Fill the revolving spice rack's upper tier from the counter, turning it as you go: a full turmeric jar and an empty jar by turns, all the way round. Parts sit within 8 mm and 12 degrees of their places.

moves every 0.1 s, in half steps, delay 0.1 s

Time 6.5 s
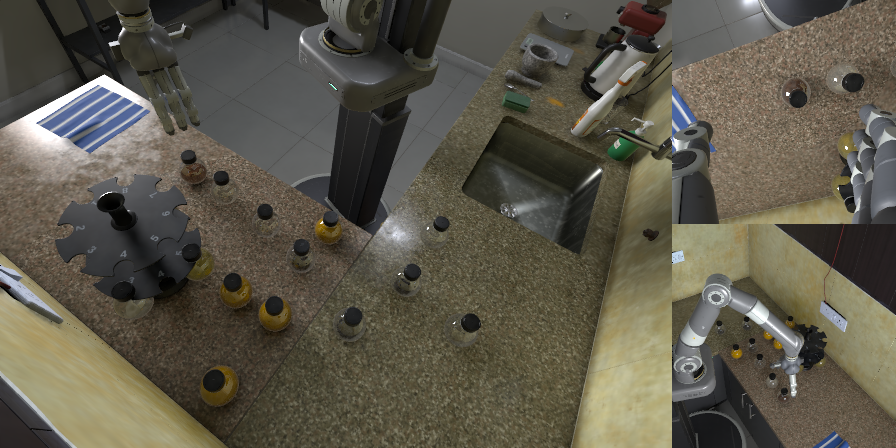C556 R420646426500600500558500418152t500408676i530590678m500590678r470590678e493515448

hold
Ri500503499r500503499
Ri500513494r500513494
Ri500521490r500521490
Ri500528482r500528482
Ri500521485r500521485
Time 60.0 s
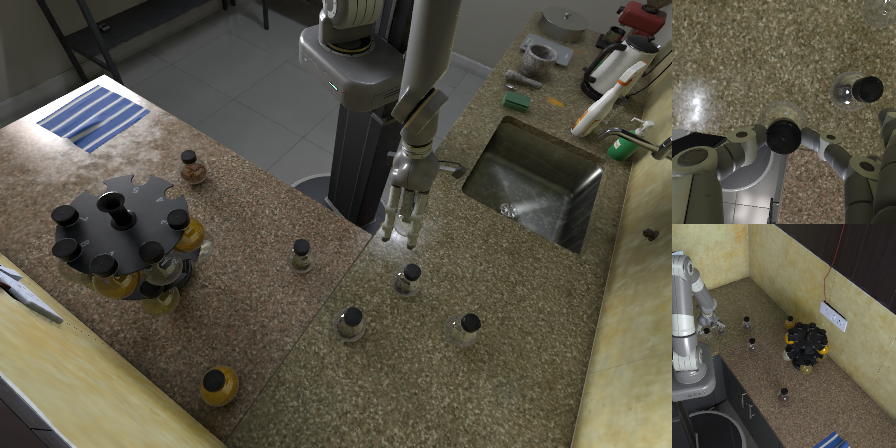C556 R569670372522597487449500414033t500470675i530606671m500526677r470607671e548517430

R396472498501536502500i500500499
R396472498501536502500i500498501
R396472498501536502500
R395470496501536502500
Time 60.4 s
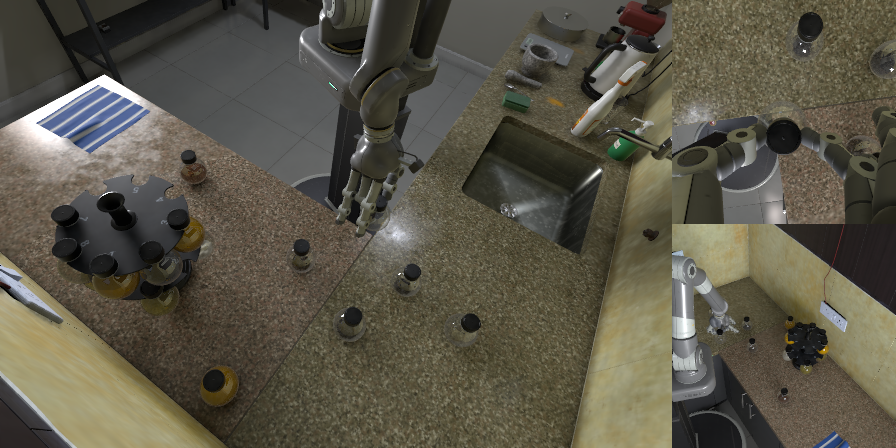C556 R542663372517596480424500435033t500470675i530601674m500526677r470602674e538512438

R394468499501536502500
R395468501500536500500
R395468501500536500500
R397466500501536502500
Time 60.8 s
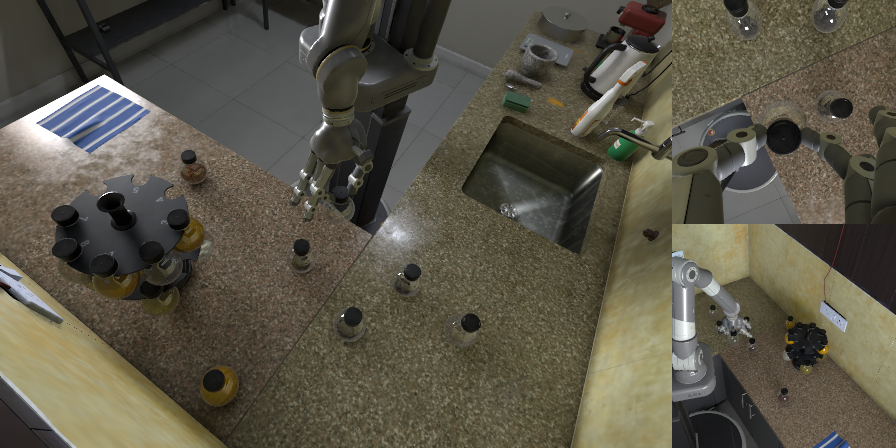C556 R522657371512596476410500456033t500470675i530599675m500526677r470601674e534510442

R399468499501536502500
R401468498501538502500e496498502
R400470501501538502500e498500496
R402472500501538502500e497504493
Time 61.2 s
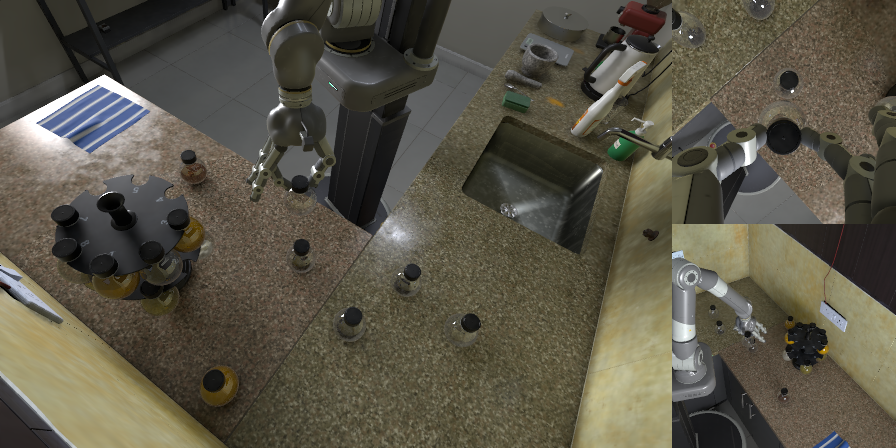C556 R496648371504596474401501487033t500470675i530599675m500526677r470601674e530509445

R398474502501538502500
R397478500501538502500
R394486499501538502500
R394494497501536502500
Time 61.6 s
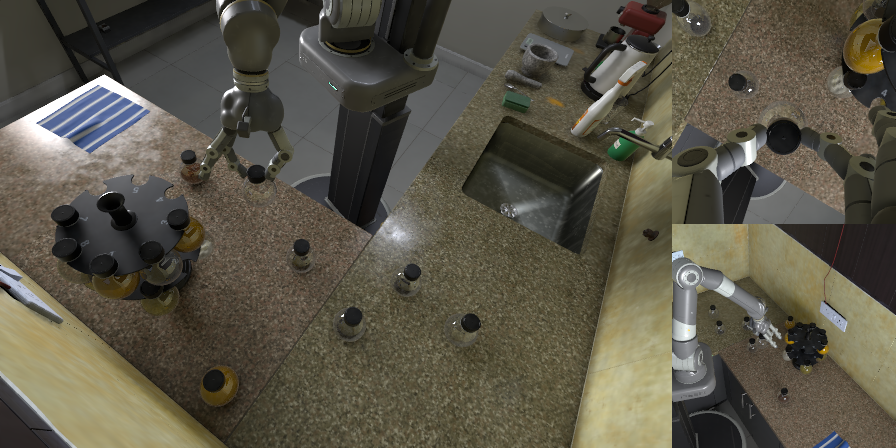C556 R476643372497597474401501513033t500470675i530599675m500526677r470601674e529510441

R395504495501532502500
R403512493499528503500
R427516493498520501500
R451514493498512501500
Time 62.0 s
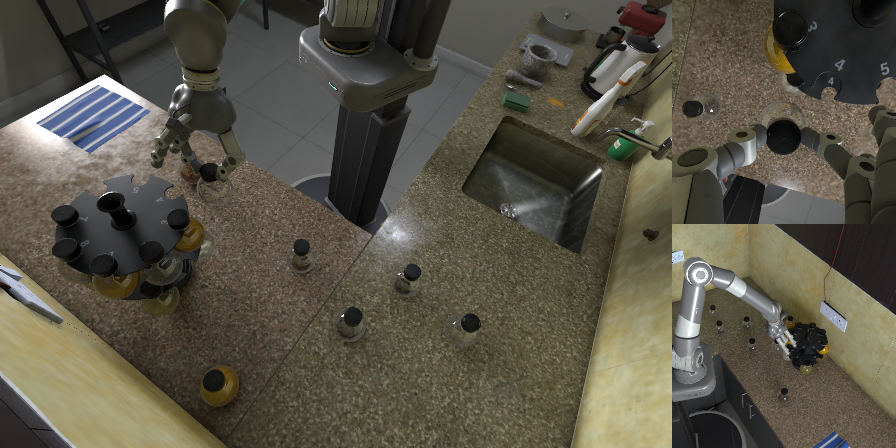C556 R452644371491597476407500537033t500470675i530599675m500526677r470601674e525516428

R477508497499506503500
hold
hold
R500498500500500500500
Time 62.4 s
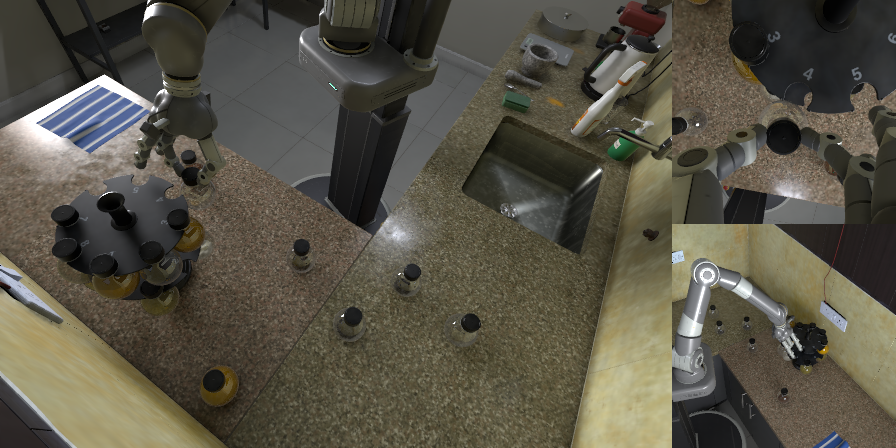C556 R446646370489597477410500543033t500470675i530599675m500526677r470601674e522519423

hold
R496500495
R487498486
R478498475
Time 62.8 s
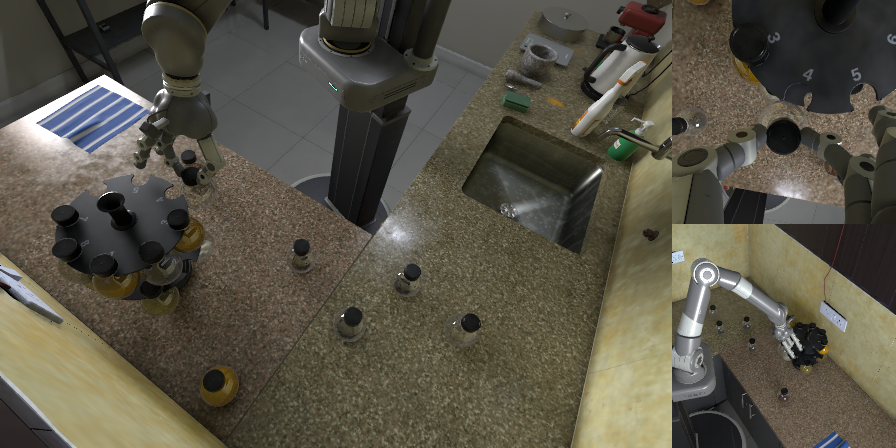C556 R445646369489597477410500543033t500470675i530599675m500526677r470601674e522520422

R472500471
R473500473e491520469
R477500478
R484500483
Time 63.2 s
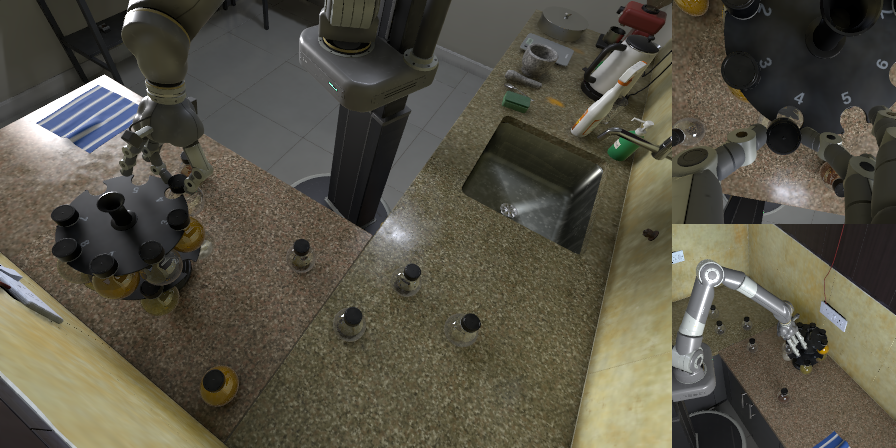C556 R440646364489597477410500543033t500470675i530599675m500526677r470601674e520523417

R489500490
R495500494498506501500
R505498491498520501500
R513498485500530500500
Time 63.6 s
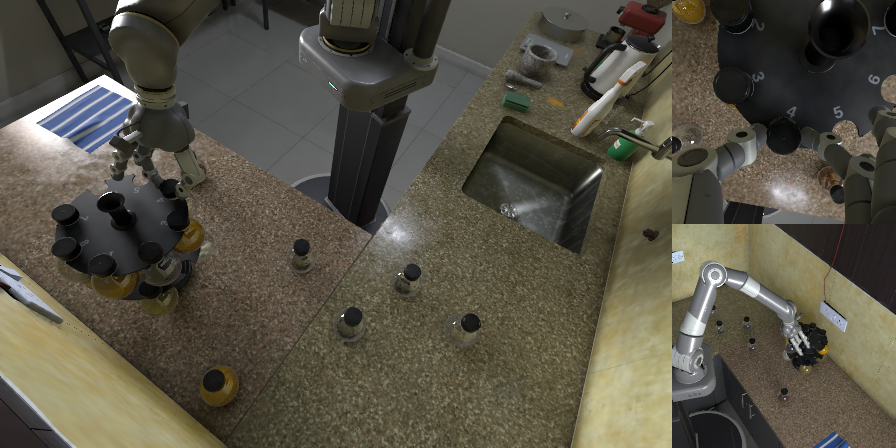C556 R437646361488597477412500547033t500470675i530599675m500526677r470601674e520525413

R519500478500532500500
R519500474501532502500
R517500468501532502500
R517500464500532500500
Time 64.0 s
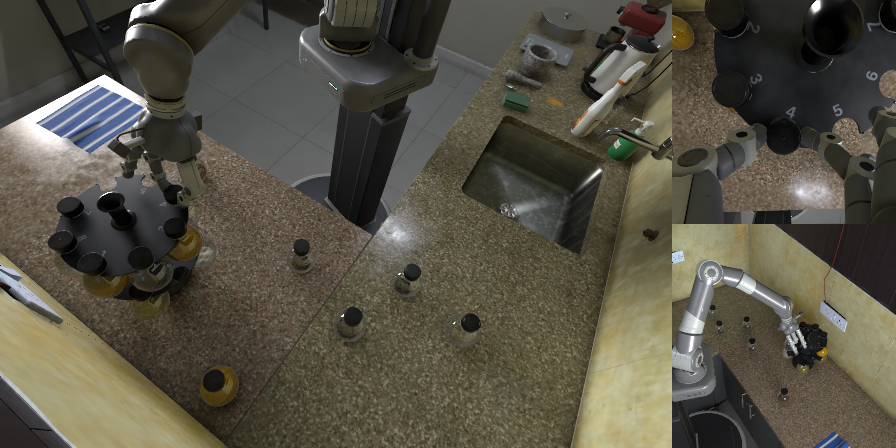C556 R440646356483597480424500565033t500470675i530599675m500527677r470601674e527528410

R516500462500532500500
R512500464500532500500
R507500466500532500500
R504502470500532500500
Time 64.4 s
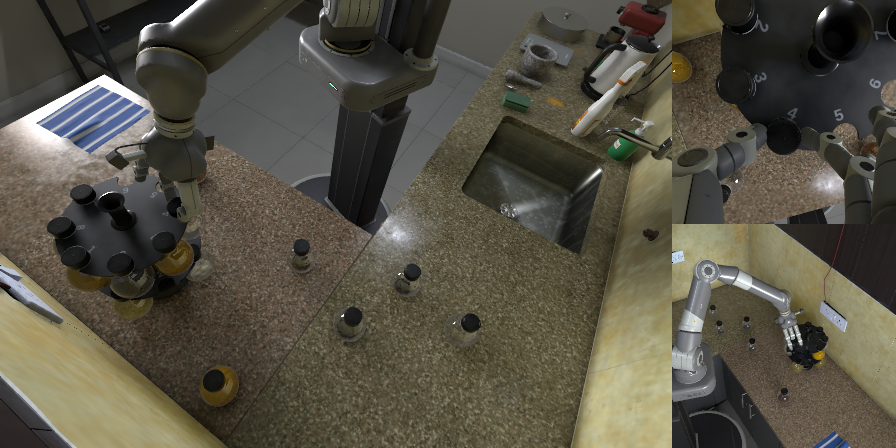C556 R444646348479597485443500582033t500470675i530599675m500527677r470601674e536536402

R502502475500530500500
R500500485498526501500
hold
hold
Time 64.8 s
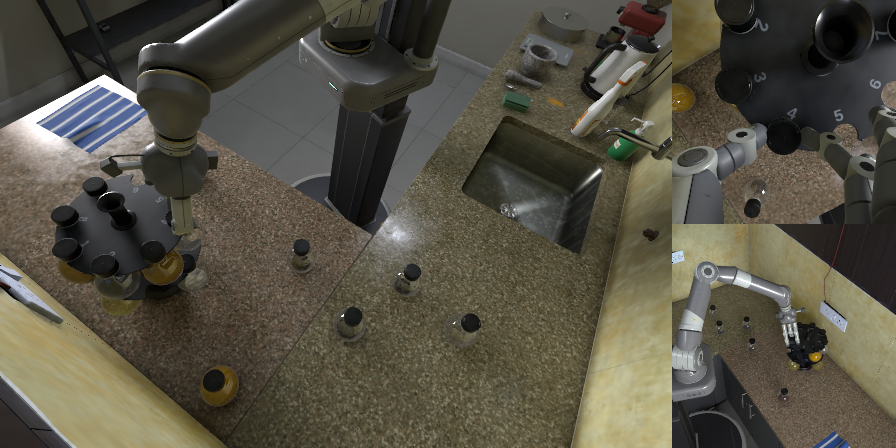C556 R444646343476597490464500593033t500470675i530598675m500527677r470601674e541544396

R498500501500500500500
R500500500
hold
hold
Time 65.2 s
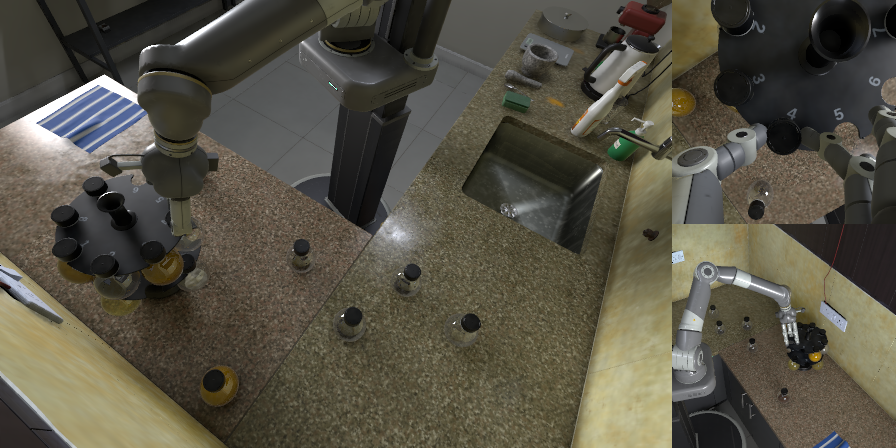C556 R444646343476597490464500593033t500470675i530598675m500527677r470601674e541544396

R498500501t500509497i500499500m500484495r500505497
R498502501t500503499i500499500m500495499r500502499
Rt500499500i500501500m500501500r500501500
Rt500498500i500501500m500502500
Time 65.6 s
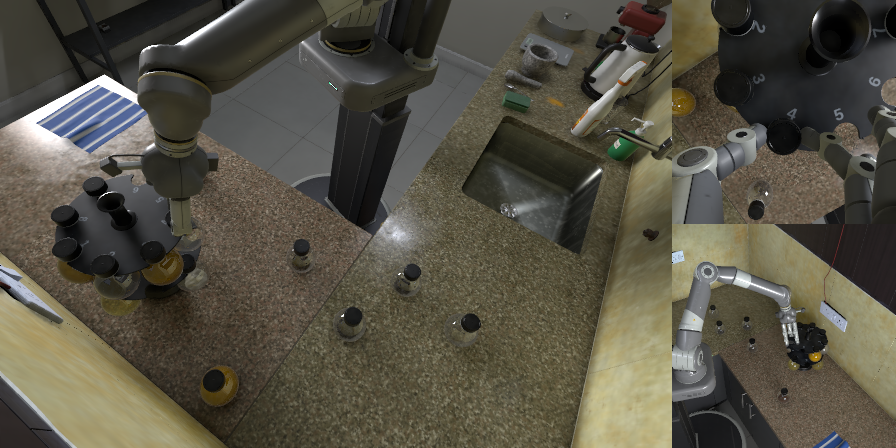C556 R444646343476597490464500593034t500470675i530597675m500527678r470603674e541544396

Rt500497500m500503500
R500494500t500495500i500501499m500504500r500501499
R500476500t500486500i500513492m500514500r500512492
R504458498t500479500i500519488m500521500r500517488
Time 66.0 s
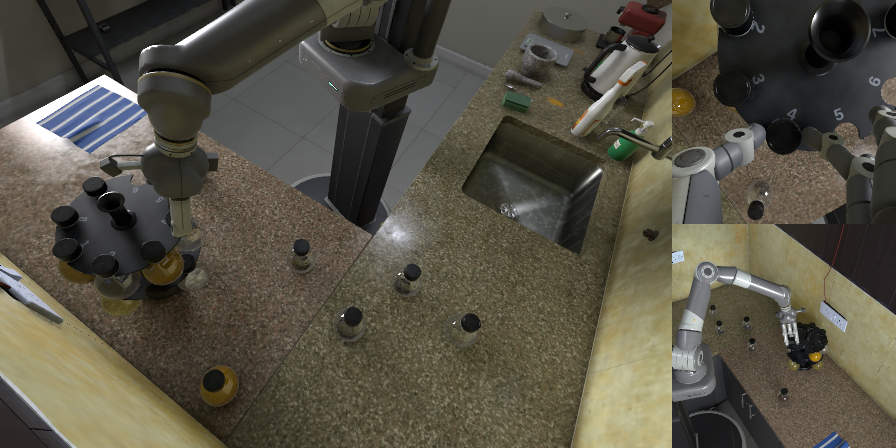C556 R444645343476597490464500593042t500466675i530599675m500531678r470602674e541543397

R513450490501498502500t500477500i500520486m500524500r500517488
R526454475500496504500r500511491
R550466449497492508500t500490500i500506495r500508493e543504507
R569478425496486511500i500509492e554514504
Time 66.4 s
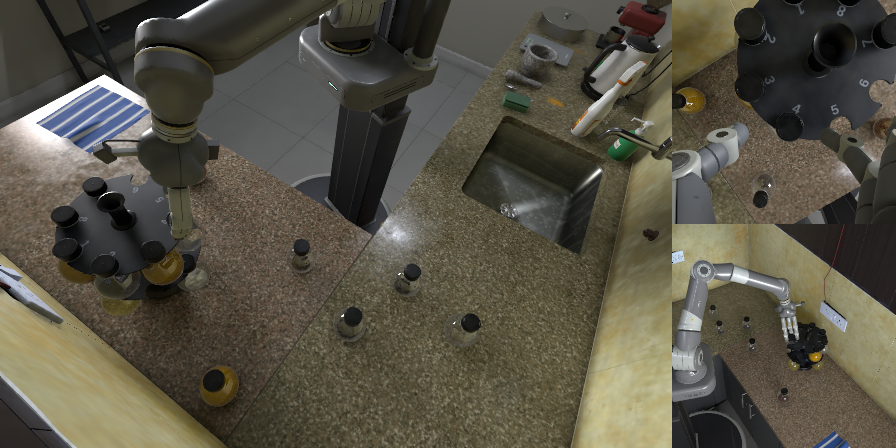C556 R447636340474596490463500593084t500446676i530617664m500554678r470620661e544541399

R577502413494486511500e555528495
R574528410494486511500i500505496
R565546410493486514500i500504497r500505496
R558558410492486512500
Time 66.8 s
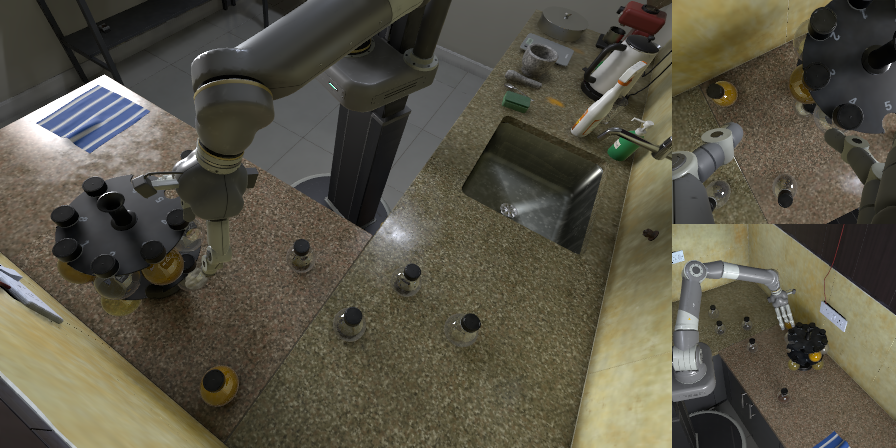C556 R463636322468593483453500588092t500442676i530623659m500557678r470620661e556547398

R550566412492484512500i500501499
R540574414490482511500
R522582418490480511500
R503586424491476510500
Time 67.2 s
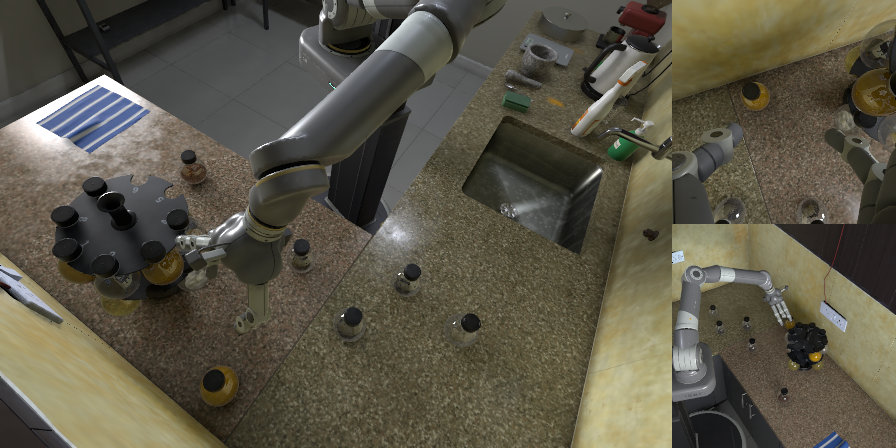C556 R475653299462588473442499581092t500442676i530623658m500557678r470625657e561564390

R486588434491472509500i500502498
R472582447490472507500
R472564462491480504500
R479542477493488503500
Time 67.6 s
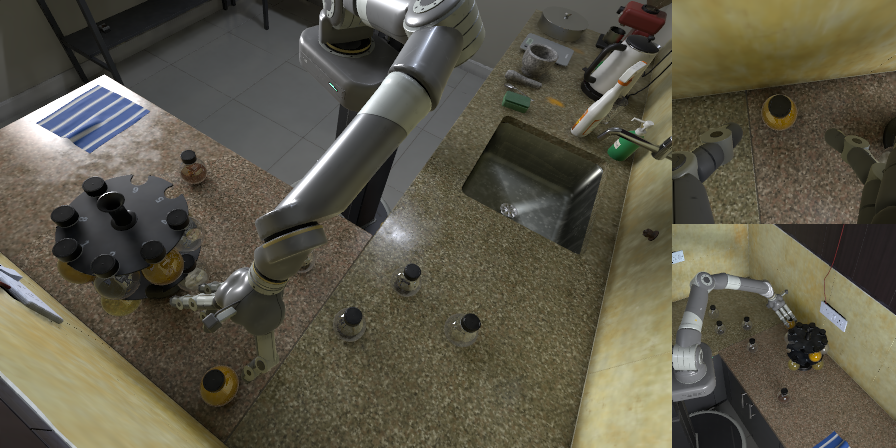C556 R473669286462585462428499570092t500442676i530623659m500557678r470625657e554571385

R491520489495492502500
hold
R496498502
hold
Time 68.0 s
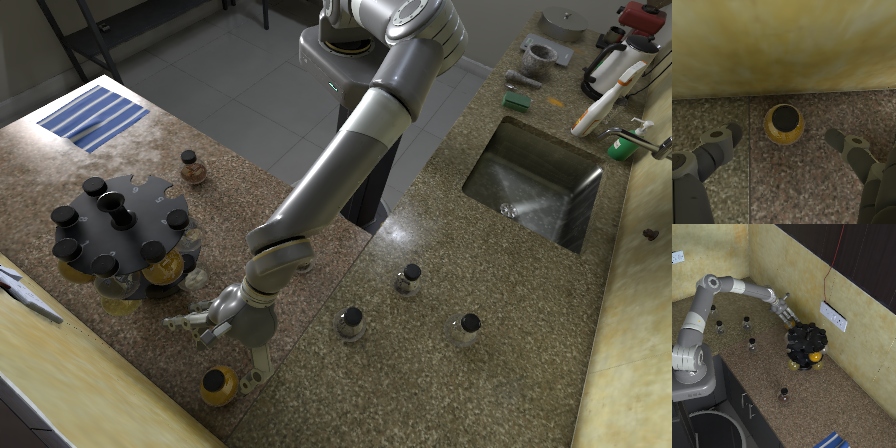C556 R471675283463583457424500565092t500442676i530623659m500557678r470625657e549573383

R498500501
hold
hold
R498500501
hold
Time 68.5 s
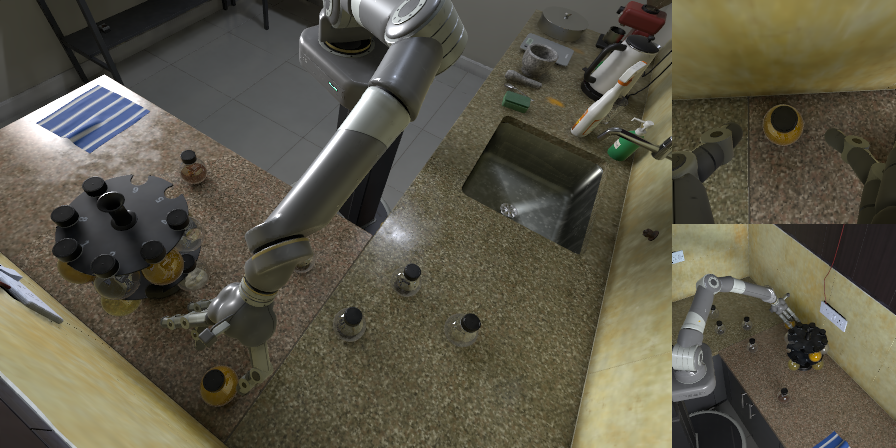C556 R470675283463583457424500565092t500442676i530623659m500557678r470625657e549573383

hold
hold
R493518494t500508500i500502498m500491500
R485538485t500511500m500488500
R481544482t500512500m500488500
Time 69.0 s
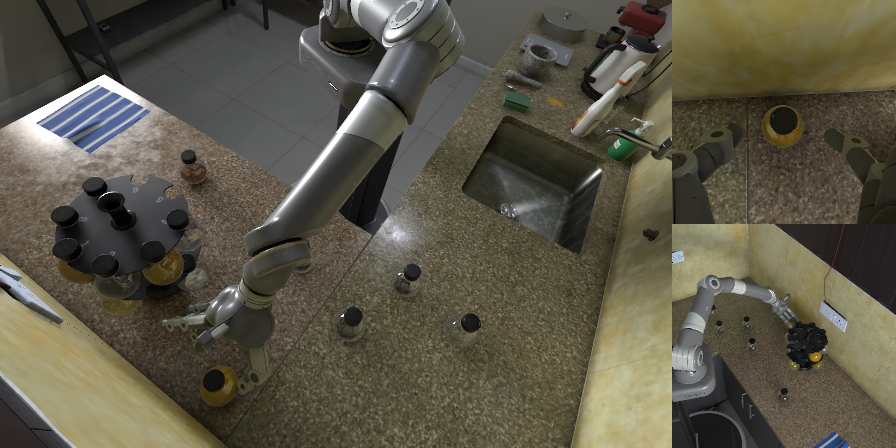C556 R469679281463583457424500565081t500446676i530622659m500551678r470625657e546577381

R484534483t500512500m500488500
R491522489t500511500m500488500
R492514493t500511500m500488500
R496506495t500512500m500488500
